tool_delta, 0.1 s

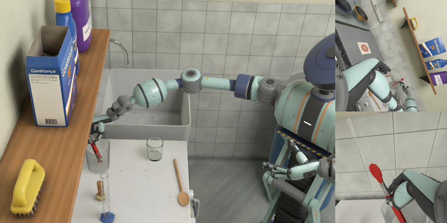R -289 1321 1519, -19 78 -59, -97 -4 25, 5, tips 14 35 124, 23 56 125, 4 55 125, -10 43 56. L 393 993 1104, -58 0 81, 74 -42 53, 96, tips 15 12 123, 21 -106 124, 4 -106 125, -13 -107 122. Camera 1508, 2 60 80, 100 -3 0

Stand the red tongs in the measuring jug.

R493499509500500500495t501522491i498489496m500488494r500499500 L500501500500500500500
